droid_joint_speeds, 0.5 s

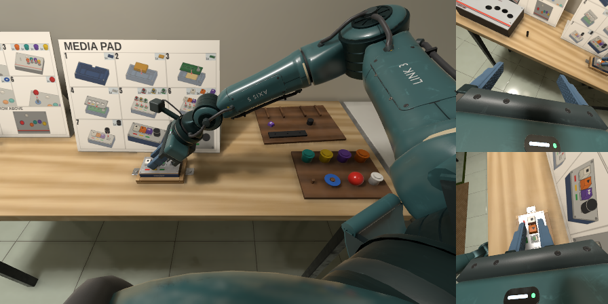R joints 101 38 -124 101 -83 16 -4, 523 -57 48, 34 62 -70, 88 -48 0, 24. L joints -4 56 36 132 -109 84 7, 415 377 208, 74 -19 -64, -25 -97 -1, 110. Torso joints 326. Base. Head -29 45. Camera 100 -39 456, 62 -34 -71, -48 -88 0

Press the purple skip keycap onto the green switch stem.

[0.17, 0.03, -0.04, 0.11, -0.15, 0.05, 0.31, 0.78, 0.00, 0.00, 0.00, 0.00, 0.00, 0.00, 0.00, 0.00, 0.001, 0.000, 0.000, 0.000, 0.00, 0.00]
